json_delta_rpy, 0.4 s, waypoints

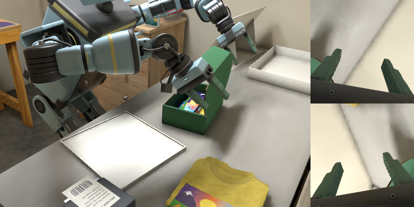R 696 -278 194, 71 19 -67, -70 19 -69, 72. L 699 145 193, 70 -18 -69, 71 18 68, 72. Base. Camera 859 -1009 591, -37 79 -49, 90 44 3

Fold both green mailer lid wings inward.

{"right": {"position": {"x": 2.3, "y": 1.8, "z": -0.1}, "rotation": {"roll": 0.0, "pitch": -0.3, "yaw": -0.1}}, "left": {"position": {"x": -0.1, "y": -0.3, "z": -0.2}}}
